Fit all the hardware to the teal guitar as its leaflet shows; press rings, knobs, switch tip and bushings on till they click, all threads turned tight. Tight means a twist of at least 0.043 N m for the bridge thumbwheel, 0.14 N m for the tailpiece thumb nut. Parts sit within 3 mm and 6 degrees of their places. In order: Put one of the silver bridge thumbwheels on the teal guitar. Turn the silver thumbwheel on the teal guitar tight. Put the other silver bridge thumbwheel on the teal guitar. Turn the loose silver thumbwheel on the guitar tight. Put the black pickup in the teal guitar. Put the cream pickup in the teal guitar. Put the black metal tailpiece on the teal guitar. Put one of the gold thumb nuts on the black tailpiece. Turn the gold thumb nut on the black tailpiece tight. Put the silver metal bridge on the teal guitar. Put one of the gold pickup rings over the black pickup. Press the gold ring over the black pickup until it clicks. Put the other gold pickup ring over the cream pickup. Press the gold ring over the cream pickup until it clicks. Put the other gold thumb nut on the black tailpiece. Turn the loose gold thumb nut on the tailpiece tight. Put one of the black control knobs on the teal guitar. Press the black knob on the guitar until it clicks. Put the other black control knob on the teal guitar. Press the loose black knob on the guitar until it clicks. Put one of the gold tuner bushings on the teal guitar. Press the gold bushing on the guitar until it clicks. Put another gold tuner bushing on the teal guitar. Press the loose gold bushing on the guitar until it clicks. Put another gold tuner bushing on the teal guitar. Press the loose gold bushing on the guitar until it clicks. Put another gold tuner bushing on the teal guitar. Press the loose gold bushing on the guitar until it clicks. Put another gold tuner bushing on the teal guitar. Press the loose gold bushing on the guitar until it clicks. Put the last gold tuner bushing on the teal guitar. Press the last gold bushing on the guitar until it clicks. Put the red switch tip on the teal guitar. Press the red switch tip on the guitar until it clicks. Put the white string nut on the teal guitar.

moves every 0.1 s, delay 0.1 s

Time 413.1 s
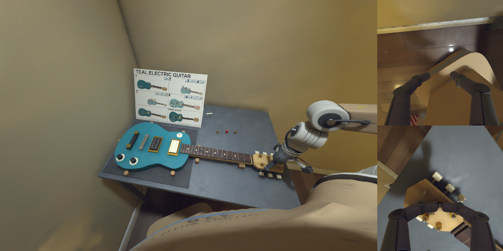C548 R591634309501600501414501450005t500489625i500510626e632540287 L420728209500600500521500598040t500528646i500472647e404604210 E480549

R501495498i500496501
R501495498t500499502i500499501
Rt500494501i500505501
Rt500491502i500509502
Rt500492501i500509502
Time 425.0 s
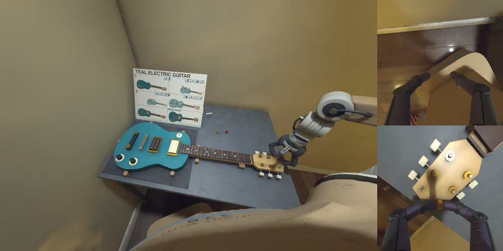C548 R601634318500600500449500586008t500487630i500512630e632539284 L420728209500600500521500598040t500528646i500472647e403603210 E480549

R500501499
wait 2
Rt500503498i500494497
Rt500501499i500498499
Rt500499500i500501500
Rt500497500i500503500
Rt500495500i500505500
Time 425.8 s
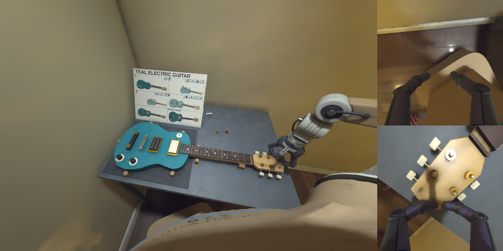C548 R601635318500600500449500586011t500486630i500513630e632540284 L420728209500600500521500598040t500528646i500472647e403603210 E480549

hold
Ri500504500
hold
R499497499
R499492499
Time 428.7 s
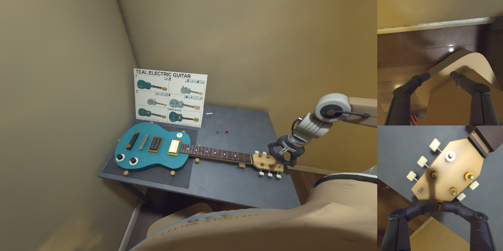C548 R602635319501600500449500586003t500489624i500509625e633540285 L420728209500600500521500598040t500528646i500472647e404604211 E480549

R501501498
R500497498
R500494499t500501502i500498501
R500495499t500500499i500499499
Rt500499497i500501497
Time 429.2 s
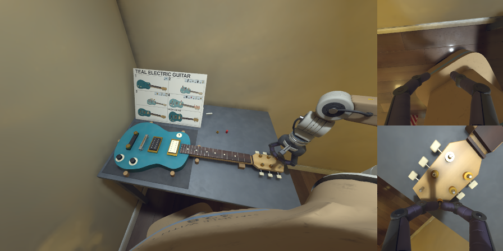C548 R601633318500600499449501586002t500490628i500508628e632539284 L420728209500600500521500598040t500528646i500472647e403603210 E480549

R500498498t500497498i500504498
Rt500496499i500505499
Rt500496501i500505501
Rt500496502i500505502
Rt500496503i500505503
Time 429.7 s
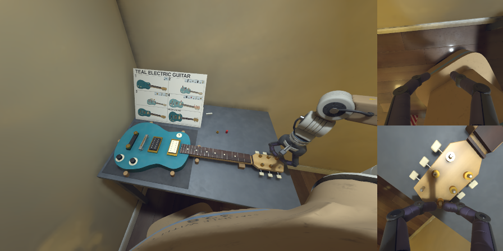C548 R601633318501600499449501586012t500485627i500514627e633539284 L420728209500600500521500598040t500528646i500472647e403603210 E480549

Ri500504503
Rt500498502
Rt500498501i500502501
R499503499i500501501
R499507499
R500505499
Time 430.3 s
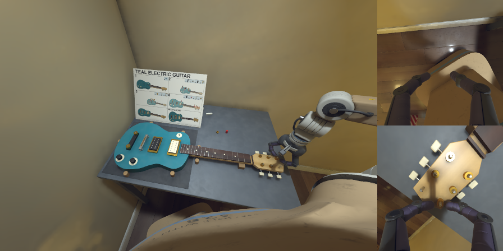C548 R601634318501600499449501586021t500481630i500518630e632539284 L420728209500600500521500598040t500528646i500472647e403603210 E480549

hold
hold
Rt500506500i500495500
hold
Ri500495500
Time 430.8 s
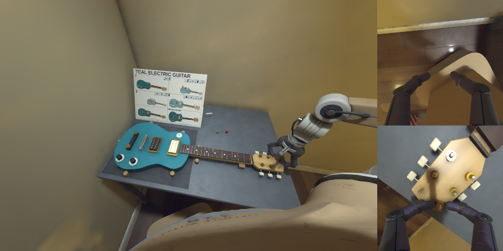C548 R601635318500600499449501586014t500485630i500515630e632539284 L420728209500600500521500598040t500528646i500472647e403603210 E480549

Rt500499500i500499500
Rt500500499i500497498
hold
Rt500502499i500496498
R499497499
R499496499
R499495499t500502499
R500495499
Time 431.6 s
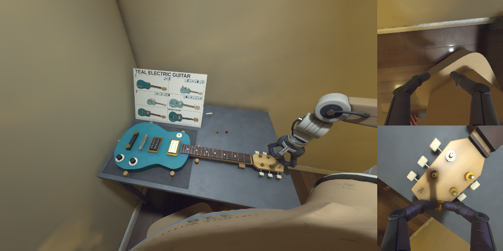C548 R601634318501600499449501586010t500486629i500512630e632539284 L420728208500600500521500598040t500528646i500472647e403603210 E480549

hold
Ri500497499
Rt500501500
hold
Ri500498499
Ri500499500
Rt500499500i500501500
Rt500496500i500503500
Rt500494500i500505500
Ri500505500
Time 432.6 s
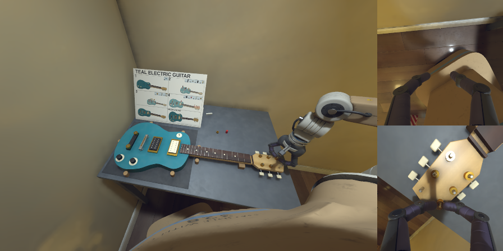C548 R601634318501600499449501586014t500484629i500514630e632539284 L420728209500600500521500598040t500528646i500472647e403603210 E480549

R499498499i500504500
Rt500499501i500503501
Rt500499501
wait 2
R500495499
R500492499
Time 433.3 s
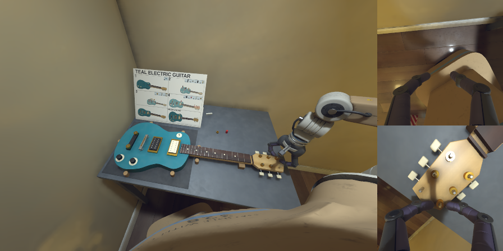C548 R601633318500600499449501586021t500481630i500518630e632539284 L420728209500600500521500598040t500528646i500472647e403603210 E480549

R499488499
R498484500500499500500t500498500i500502500
R492481504500495500500
R484480511500488500500
R472486521500479500500
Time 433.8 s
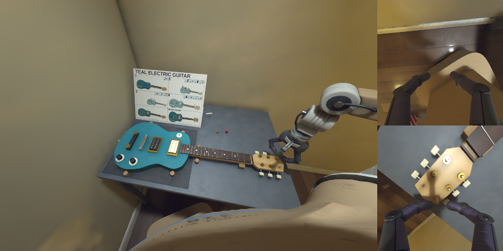C548 R598625321500600500442500582025t500479630i500520630e632538286 L420728209500600500521500598040t500528646i500472647e403603210 E480549

R462494530500471500500
R456500533500467500500
R455502533500467500500e465497547
R456503533500468500500e460490545
R458502533501468500500e458490540
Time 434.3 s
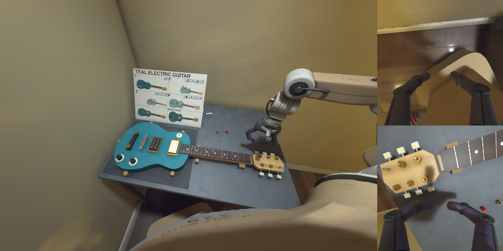C548 R576626338500600499407501537025t500479630i500520630e615537309 L420728208500600500521500598040t500528646i500472647e403603210 E480549

R457503534501467501500e456493535
R456504533501467501500e453493531
R457503533501467500500e449495527
R457503533501468500500e447499523
R461506530501471501500e451504517
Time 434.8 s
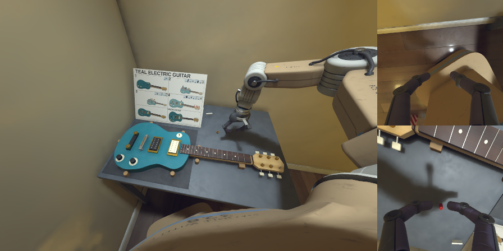C548 R553628356500600499403500478025t500479630i500520630e589534325 L420728208500600500521500598040t500528646i500472647e403603209 E480549

R467510526501474501500e455509512
R477514517501482500500
R487515509501489500500
R494510504
hold
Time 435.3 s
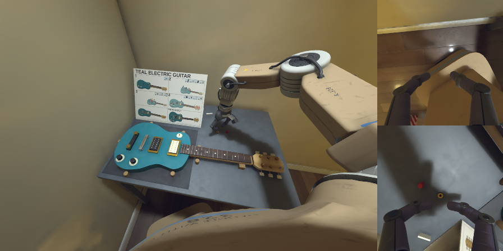C548 R542635365500600500414500450025t500479630i500520630e573539328 L420728208500600500521500598040t500528646i500472647e404603209 E480549

R501499499501500500500
hold
R501500499
R501509498
R501519498
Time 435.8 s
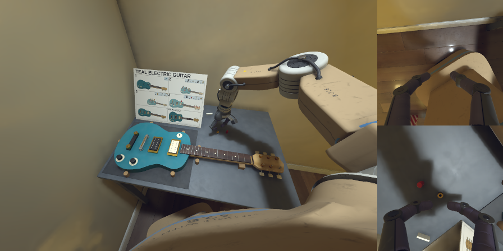C548 R542637365500600500414500450025t500479630i500520630e573540329 L420728208500600500521500598040t500528646i500472647e404603209 E480549

R500521498
R500518499
R501512499
R501507499
R500503499
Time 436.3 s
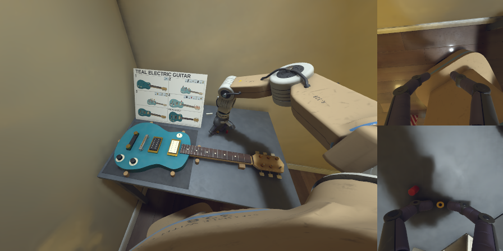C548 R542646365500600500414500450025t500479630i500520630e570546328 L420728208500600500521500598040t500528646i500472647e404603209 E480549

hold
hold
Rt500506501i500496501
hold
Ri500496501
Rt500503500i500495500
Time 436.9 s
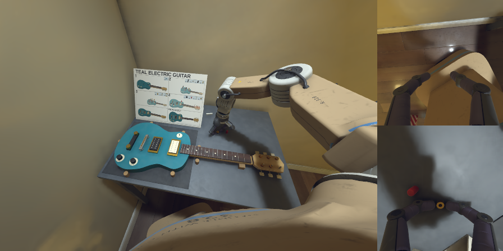C548 R542646365500600501414500450016t500484630i500517630e570546328 L420728208500600500521500598040t500528646i500472647e404603210 E480549

Ri500495500
Rt500502500i500495500
Rt500503500i500496500
Rt500499500i500499500
Rt500501499i500496498
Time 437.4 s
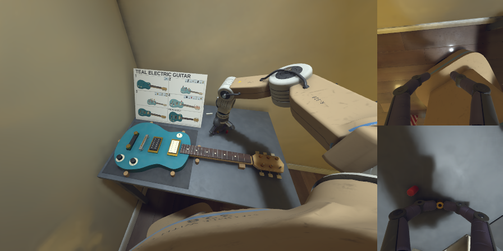C548 R542646365500600501414500450010t500486630i500513630e570546328 L420728208500600500521500598040t500528646i500472647e404603210 E480549

Rt500503497i500493496
hold
Rt500505498i500493497
hold
Rt500504499
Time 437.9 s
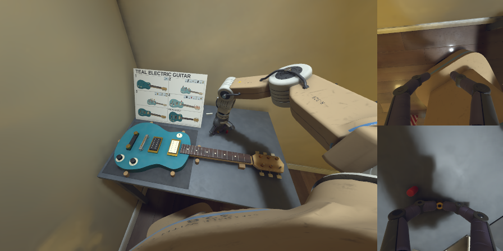C548 R542646365500600500414500450009t500486629i500511629e570546328 L420728208500600500521500598040t500528646i500472647e404603209 E480549

hold
hold
R501496499
R501493499
R500489499
R501486498
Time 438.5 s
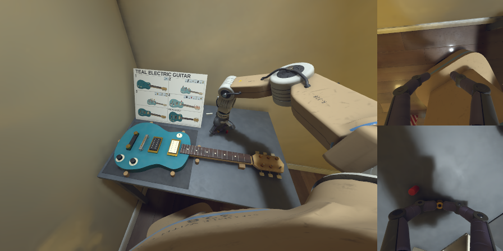C548 R542644365500600500414500450009t500486629i500511630e571545328 L420728208500600500521500598040t500528646i500472647e404603209 E480549

R506481493500499500500
R512477487
R522479477500498500500
R531483468499497500500
R535487464499497500500
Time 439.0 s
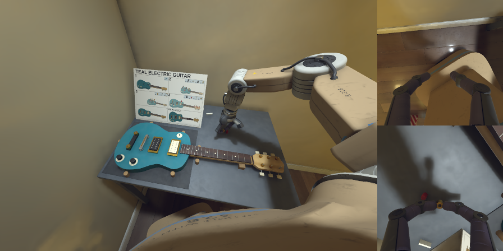C548 R551634356500600501415501447009t500486629i500511630e587538326 L420728208500600500521500598040t500528646i500472647e404603209 E480549

R537489462499497500500e546492481
R537490462499497500500e544493477
R536491463499497500500e541495475
R536492463499497500500e540498472
R535491463499497500500e538500468
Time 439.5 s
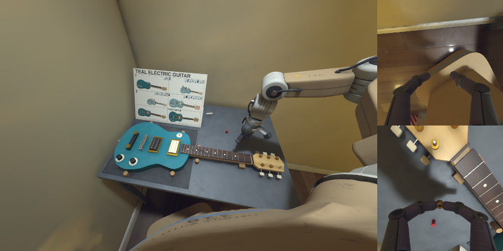C548 R570629336500600501418500442009t500486629i500511630e611535312 L420728208500600500521500598040t500528646i500472647e403603209 E480549

R535491462499497500500
R536491462499497500500
R535491463500497499500
R534492464500497499500
R532496466499497500500
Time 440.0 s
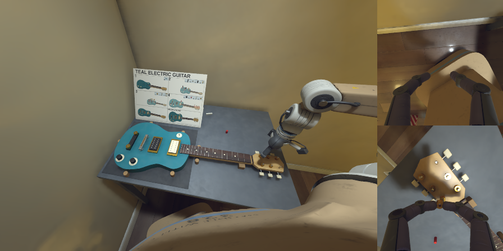C548 R590625317500600501422500438009t500486629i500511630e630539289 L420728208500600500521500598040t500528646i500472647e403603210 E480549

R529500470499497500500
R521507477
R512511486500499499500e504500486
R506508493e501496496
hold
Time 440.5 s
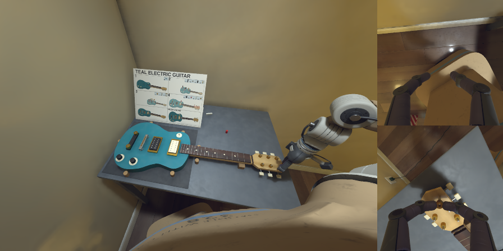C548 R600629307500600500424500435009t500486629i500511630e636541274 L420728209500600500521500598040t500528646i500472647e403603210 E480549

hold
hold
R499500500
R498502500
R498503500500500499500
R499502499
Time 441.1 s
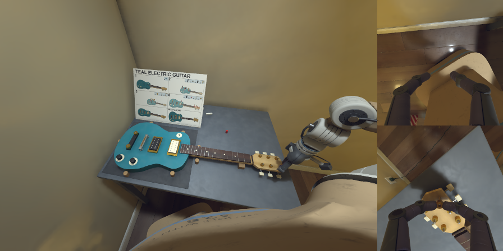C548 R599630307500600500424500435009t500486629i500511630e635541276 L420728209500600500521500598040t500528646i500472647e403603210 E480549

R499502499
R500503499
R500506499
R500508499
R499507499
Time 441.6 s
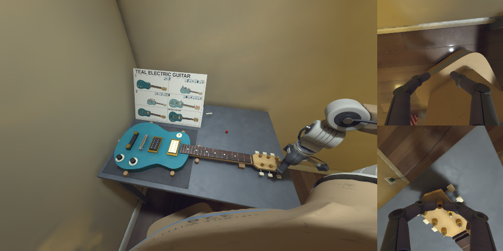C548 R599633307501600500424501435009t500486629i500511630e635541277 L420728209500600500521500598040t500528646i500472647e403603210 E480549

R499504499
hold
hold
Ri500494498
R500499499t500501499i500498499
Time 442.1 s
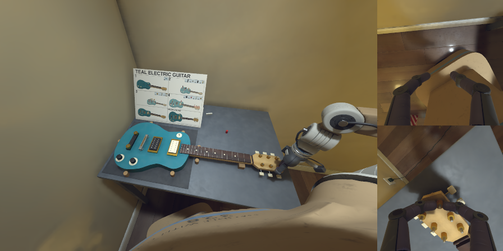C548 R599635307501600500424501435009t500486629i500511630e635541278 L420728209500600500521500598040t500528646i500472647e403603210 E480549

Rt500499500i500501500
Rt500497500i500503500
Rt500495500i500505500
Ri500504500
Rt500498500i500503500
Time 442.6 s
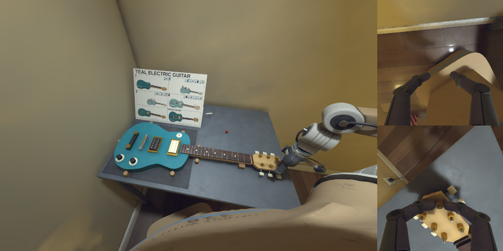C548 R599635307501600500424501435017t500482629i500515630e635541278 L420728209500600500521500598040t500528646i500472647e403603210 E480549

Ri500502500
R499497499
R500492498
R500488498
R500491498i500501501
Rt500500501
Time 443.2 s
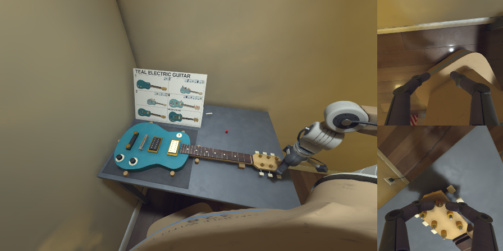C548 R599632307501600500424501435019t500481629i500517630e635540276 L420728209500600500521500598040t500528646i500472647e403603210 E480549

R500498499
Rt500505500i500495500
Rt500505500
R499499499t500505500i500495500
Rt500503500i500496500
Rt500503500i500497500
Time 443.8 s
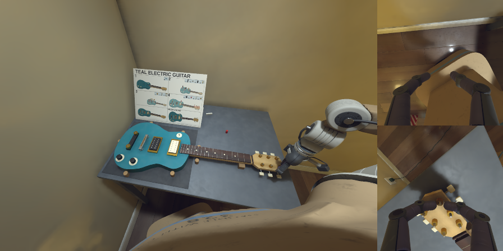C548 R599632307501600500424501435010t500486630i500513631e635540276 L420728209500600500521500598040t500528646i500472647e403603210 E480549

Rt500500499i500497498
Rt500501500i500499500
Rt500500499i500497499
R500499499t500499501i500501501
R500503499t500501499i500497499
R500507499t500501501i500501501
R500509499
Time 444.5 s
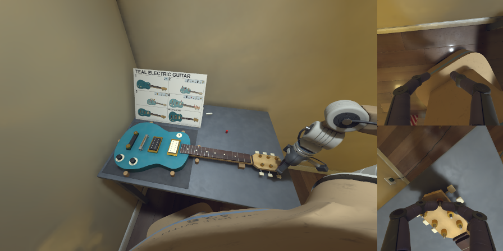C548 R599633308501600500424501435003t500489628i500509628e635540277 L420728209500600500521500598040t500528646i500472647e403603210 E480549

R500512499t500499502i500500501
R501513499t500500502i500497501
R501513499t500501502i500496501
hold
R501511499
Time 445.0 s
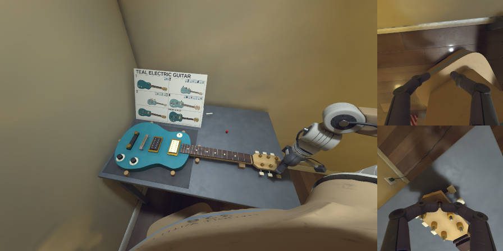C548 R600635308501600501424501435003t500489624i500509625e636540278 L420728209500600500521500598040t500528646i500472647e404604211 E480549

R500506499
R500501498
R500497499
R501494499i500498501
R501495499t500500499i500499499
Rt500499497i500501497
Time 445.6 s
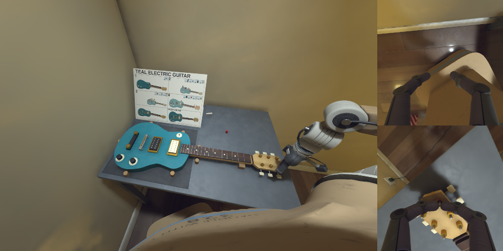C548 R599633307501600500424501435002t500490628i500509629e635540276 L420728209500600500521500598040t500528646i500472647e403603210 E480549

Rt500496499i500503498
Rt500495499i500504499
R499498499t500496501i500505501
Rt500496502i500506503
Rt500497503i500505503
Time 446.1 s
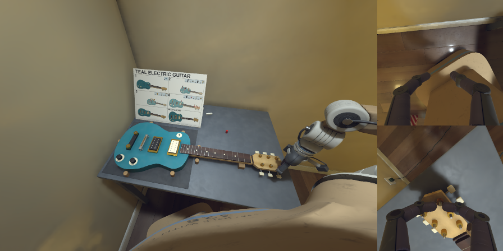C548 R599633307501600500424501435011t500485626i500513627e635540277 L420728209500600500521500598040t500528646i500472647e403603210 E480549

Rt500497503i500504503
Ri500503502
R500499499
R500504499t500499500
R500507498
